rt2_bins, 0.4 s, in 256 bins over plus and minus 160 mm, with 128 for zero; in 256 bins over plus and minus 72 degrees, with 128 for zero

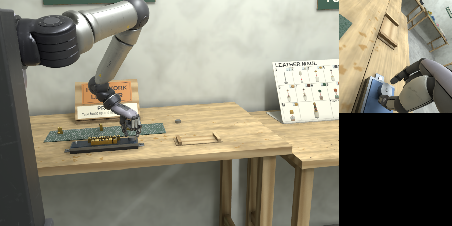R 367 -322 42, -2 -4 -100, -41 -91 4, 17, tips 14 19 104, 12 59 105, 6 37 53, -9 36 48. Base. Camera -750 -312 435, 95 -12 -28, -14 -99 -3

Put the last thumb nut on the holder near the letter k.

0 127 128 143 128 128 156 192 128 129 128 128 128 128 128 128 134 128 127 132 128 128 128
